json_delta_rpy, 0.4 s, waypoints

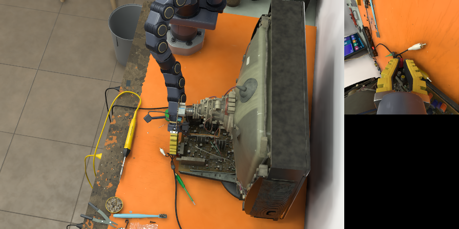R 503 51 40, 78 9 -62, -62 2 -78, 7. Camera 1390 167 1752, -51 -7 -86, -18 98 2

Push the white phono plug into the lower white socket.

{"arm": {"position": {"x": -1.8, "y": -2.9, "z": 2.0}, "rotation": {"roll": 0.5, "pitch": 0.2, "yaw": 0.5}, "grip": 0.20}}
